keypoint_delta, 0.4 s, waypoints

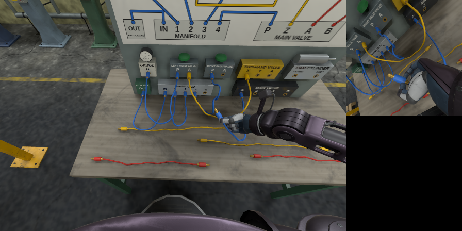R 153 438 277, -91 38 19, 42 74 54, 3, tips 14 27 90, 15 48 92, 6 38 53, -8 34 48, -18 35 44. Base. Head 2 56. Camera 1445, 0 83 56, 100 0 0

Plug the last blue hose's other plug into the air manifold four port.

R534477511504482540500481526t504525483i506477482m500500500r500500500l500500500 B500500500
